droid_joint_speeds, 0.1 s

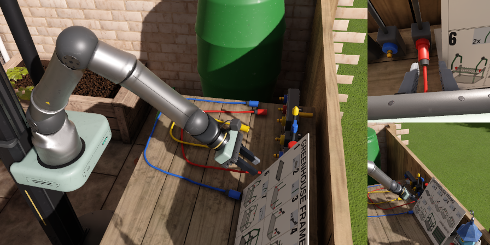R joints 19 34 25 111 -139 18 -48, 693 4 950, 77 -2 -64, -3 -100 0, 33. Torso joints 502. Base. Camera 735 -715 1754, -24 71 -66, 96 26 -8

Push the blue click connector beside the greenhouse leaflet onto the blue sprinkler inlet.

[0.16, -0.32, 0.00, 0.57, 0.16, 0.28, 0.24, 0.70, 0.000, 0.000, 0.000, 0.00]
